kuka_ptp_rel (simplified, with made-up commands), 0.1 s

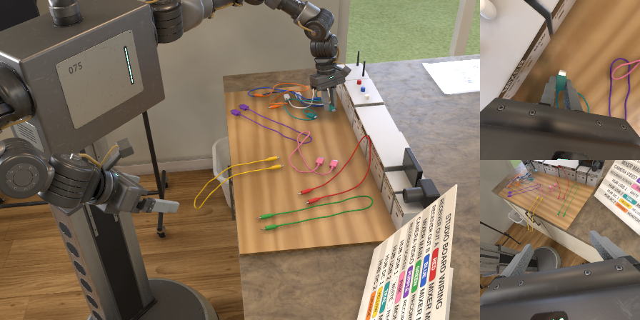R joints -50 130 43 130 -14 18 88, 432 -146 357, 4 75 -66, 100 -6 0, 110. L joints 85 91 -122 76 -43 16 -123, 322 725 66, 22 -9 -97, -39 -92 0, 17. Torso joints 914. Base. Camera 1078 -603 1028, -52 59 -62, 77 63 -6

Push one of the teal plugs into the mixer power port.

L: PTP_REL {A1 0.97, A2 0.93, A3 1.64, A4 0.76, A5 -2.51, A6 -0.95, A7 -0.03}
L: GRIP(11.6)
